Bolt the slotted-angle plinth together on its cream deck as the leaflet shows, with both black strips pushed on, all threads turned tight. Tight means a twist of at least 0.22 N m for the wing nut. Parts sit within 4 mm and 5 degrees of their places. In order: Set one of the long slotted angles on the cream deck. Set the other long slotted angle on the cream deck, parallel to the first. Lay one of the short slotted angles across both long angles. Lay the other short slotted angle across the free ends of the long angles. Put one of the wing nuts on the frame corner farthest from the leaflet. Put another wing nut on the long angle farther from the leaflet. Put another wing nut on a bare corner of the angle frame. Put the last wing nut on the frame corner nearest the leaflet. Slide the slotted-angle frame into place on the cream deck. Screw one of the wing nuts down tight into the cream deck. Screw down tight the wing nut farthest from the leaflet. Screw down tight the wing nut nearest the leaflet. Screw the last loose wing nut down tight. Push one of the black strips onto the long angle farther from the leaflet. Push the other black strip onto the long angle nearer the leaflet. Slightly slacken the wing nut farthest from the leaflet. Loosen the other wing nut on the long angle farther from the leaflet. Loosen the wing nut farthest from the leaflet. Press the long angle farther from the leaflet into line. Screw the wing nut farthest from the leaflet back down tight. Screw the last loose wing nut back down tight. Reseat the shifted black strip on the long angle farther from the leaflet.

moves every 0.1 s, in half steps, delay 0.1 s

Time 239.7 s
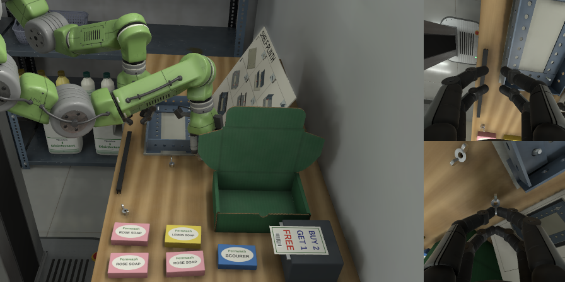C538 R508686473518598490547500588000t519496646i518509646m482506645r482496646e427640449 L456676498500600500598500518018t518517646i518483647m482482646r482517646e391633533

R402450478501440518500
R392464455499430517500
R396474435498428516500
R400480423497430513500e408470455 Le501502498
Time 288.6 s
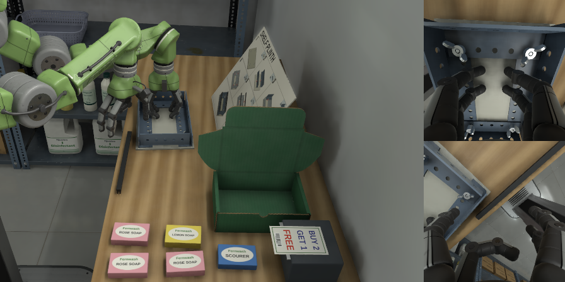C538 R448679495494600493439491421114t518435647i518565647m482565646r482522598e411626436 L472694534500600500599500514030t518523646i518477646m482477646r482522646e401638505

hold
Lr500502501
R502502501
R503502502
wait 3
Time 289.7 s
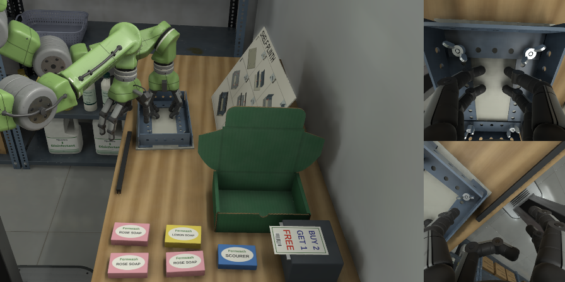C538 R448682496495600493439491421114t518435647i518565647m482565646r482522598e411627436 L472694534500600500599500514030t518523646i518477646m482477646r482522646e401638505

R502540501
R506530499 Li500500501
R518516497 Lr500503501
R533506488
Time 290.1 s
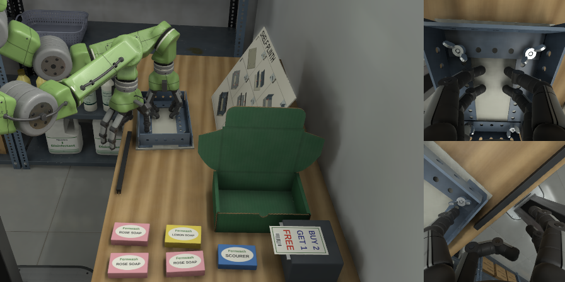C538 R449690495495600493439491421114t518435647i518565647m482565646r482522598e411631435 L472694534500600501599500514029t518523646i518477647m482477646r482523646e401638505

R531502471
R519502457 Lm500492503
R499502453
R481500459
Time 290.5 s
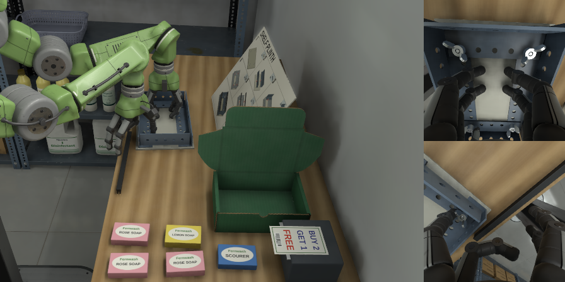C538 R453690489495600494439492421117t518432646i518565647m482565646r482522598e412631432 L472694534500600500599500514030t518523646i518477647m482477646r482523646e401638505

R469502481
R462502506
R469502529 Li500500501
R483502548 Lr500504501
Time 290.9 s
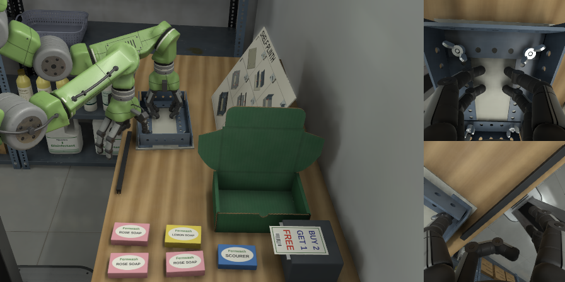C538 R447690486495600494439492421116t519433646i518565647m482565646r482522598e407633427 L472694534500600500599500514030t518523646i518477647m482477646r482523646e401638506

R506500551
R525500543500498500500
R536500519 Lm500492503
R541500494
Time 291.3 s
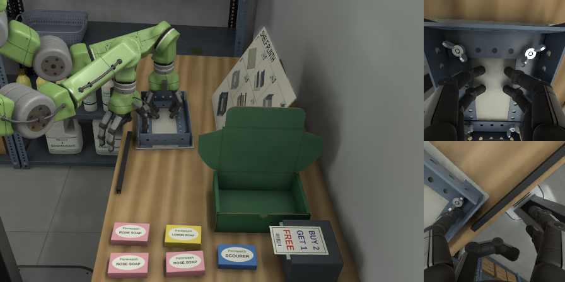C538 R449690495495600493439491421111t518438648i518565647m482565646r482522598e410631434 L472694534500600500599500514030t518523646i518477646m482477646r482523647e401638505

R532500469
R519502454
R497502452 Lm500491503
R480502461
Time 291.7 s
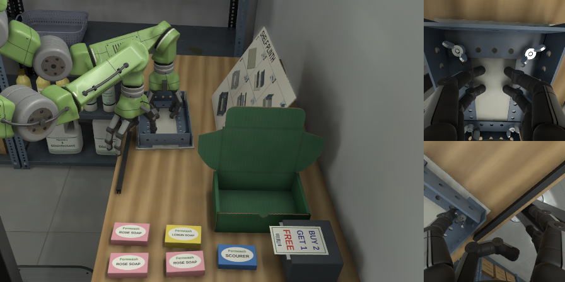C538 R454690489495600494439492421117t518432646i518565647m482565646r482522598e411631432 L472694534500600500599500514030t518523646i518477646m482477646r482523646e401638505

R466502485 Lr500503502
R461502510
R471502533
R485502547 Li500500501
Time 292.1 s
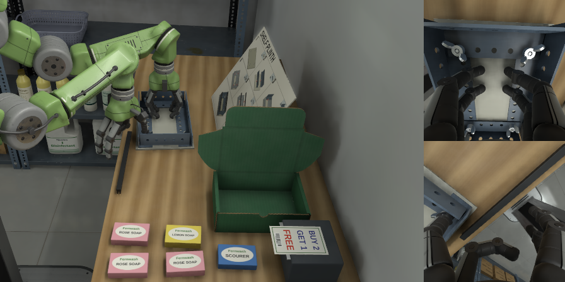C538 R447690487495600494439492421116t519433646i518565647m482565646r482522598e407634427 L472694534501600500599499514030t518523646i518476647m482477647r482523647e401638506

R507500549
R526500541 Lr500504501
R538500517
R542502490
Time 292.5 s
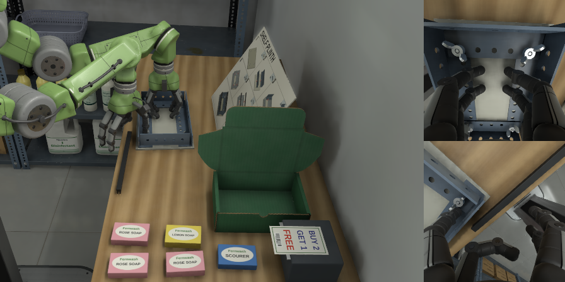C538 R449690495495600493439491421111t518438648i518565647m482565646r482522598e410632435 L472694534501600500599499514030t518523646i518477647m482477647r482523647e401638505

R530502465 Li500500501
R515502453
R495502452
R477502464
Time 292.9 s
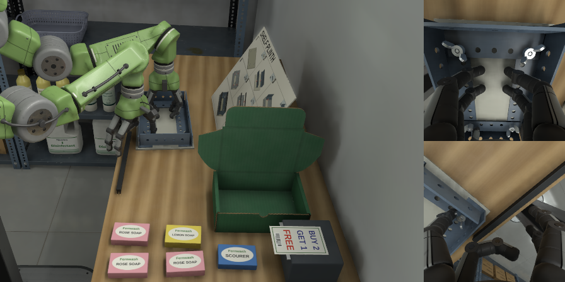C538 R453690488495600494439492421118t518431646i518565647m482565646r482522598e411632432 L472694534501600500599499514030t518523646i518477647m482477647r482523647e401638505

R465502490 Li500501501r500504501
R462502513 Lm500492503
R473500534
R490500548
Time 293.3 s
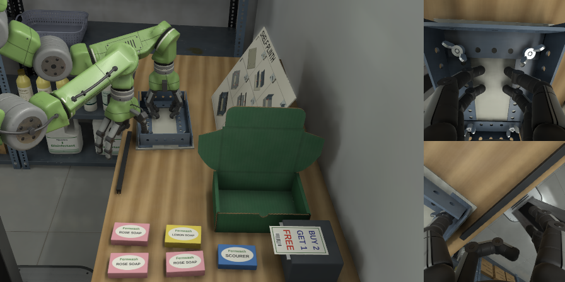C538 R448691486495600494439492421117t519432646i518565647m482565646r482522598e407634428 L472694534500600500599499514030t518523646i518477647m482477647r482523647e401638506

R511500550
R527500537
R538500513
R541502487
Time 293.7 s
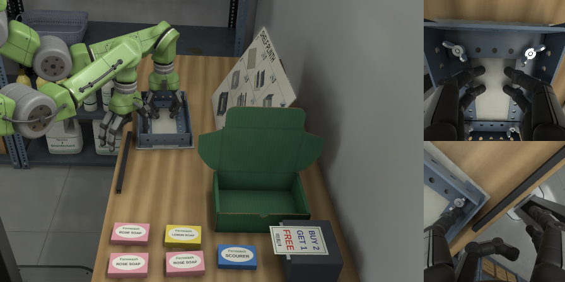C538 R449691495495600493439491421111t518438648i518565647m482565646r482522598e410632435 L472694534501600500599499514030t518523646i518477647m482477647r482523647e401638505

R529502464
R513502452
R491502454
R475502467
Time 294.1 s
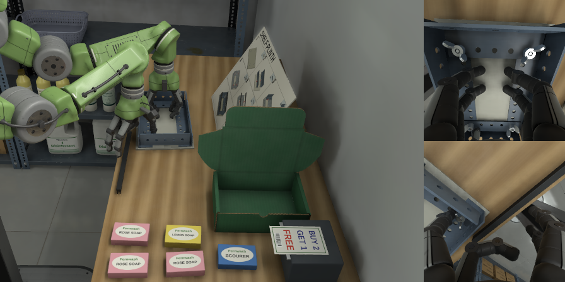C538 R454691489495600494439492421117t518432646i518565647m482565646r482522598e411632431 L472694534500600500599500514030t518523646i518477647m482477647r482523647e401638505

R463502491 Lm500492502r500503501
R463502517
R474502538
R491502549
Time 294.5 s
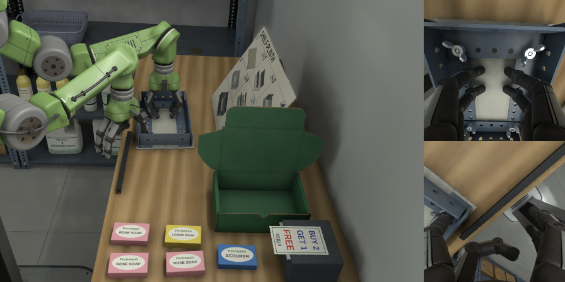C538 R447691487495600493439492421115t519434647i518565647m482565646r482522598e407634428 L472694534500600501599500514030t518523646i518477647m482477646r482523647e401638506

R513500548
R530500536
R541500510
R540502486
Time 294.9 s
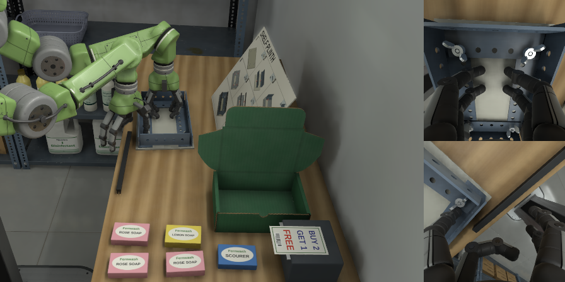C538 R449691495495600493439491421111t518437647i518565647m482565646r482522598e410632435 L472694534501600501599499514030t518523646i518477646m482477646r482523647e401638505

R526502474
R511502473
R500504474 Lm500492503
R496504479
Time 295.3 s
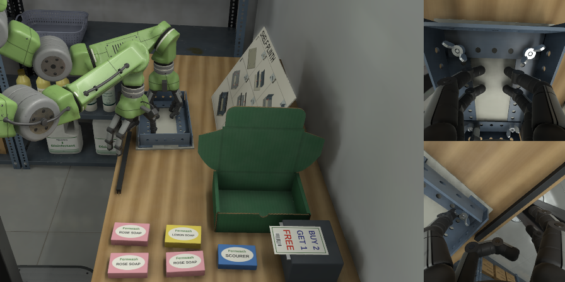C538 R453691491495600494440492421117t517432646i518565647m482565646r482522598e412632433 L472694534501600501599499514030t518523646i518477646m482477646r482523647e401638505

R494506482
R492508484 Lr500502501
R492508484
R491508483
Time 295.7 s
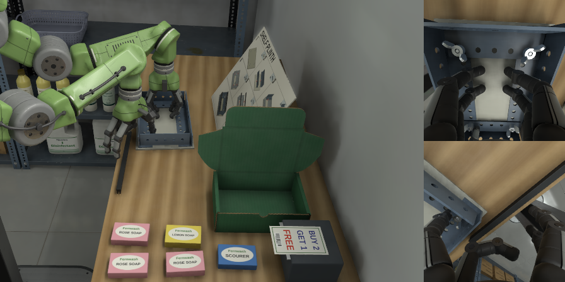C538 R452692488495600494440492420124t517425644i518565647m482565646r482522598e410633430 L472694534500600500599500514030t518523646i518477646m482477646r482523647e401638505

R490508484
R491508485 Lm500492503
R491508485
R492508488
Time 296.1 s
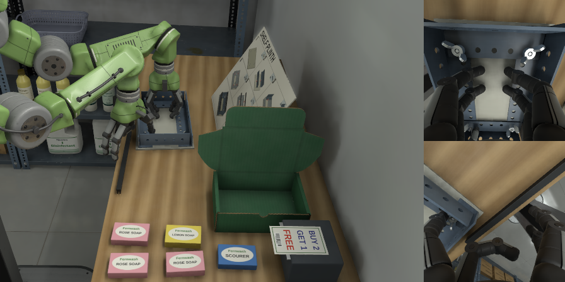C538 R451692487496600494440493420126t518420642i518565647m482565646r482522598e409634429 L472694534500600500599500514030t518523646i518477646m482477646r482523647e401638505

R493508489
hold
Lr500503501
hold
L494522498
R501504498 L494506498
R507500508 L494484498
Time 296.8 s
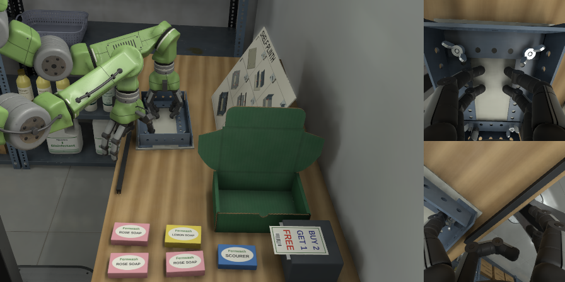C538 R451692486496600494440493420126t518419641i518565647m482565646r482522598e408634428 L472694534500600500599500514030t518523646i518477647m482477647r482523647e401638505

R510494516 L495452496
R509486517 L497424498i500500499m500500499r500499499
R504472511 L495428496m500506498r500498499
R500462503 L495448496
